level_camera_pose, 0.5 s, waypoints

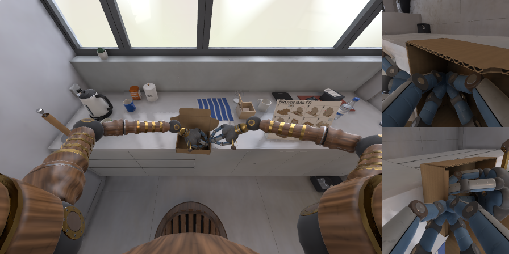R 150 744 471, -71 70 5, -44 -51 74, 0, tips 0 -8 179, 10 1 181, 1 11 180, -9 2 179. L 110 802 476, 76 65 -5, -50 53 -68, 0, tips 0 11 180, 8 1 179, -2 -9 179, -11 1 179. Base. Head 0 52. Camera 827, 0 79 62, 100 0 0
R537686368429570505456449574000t500500500i500500500m500500500r500500500 L528700369576565495450553432000t500500500i500500500m500500500r500500500 B500500500 E500500

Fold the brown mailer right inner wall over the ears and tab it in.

R535687367445583504446461575000t500521486i465499478m499468478r529498480 L531701368576565495450554432000t500471481i462498471m501537471r538500471
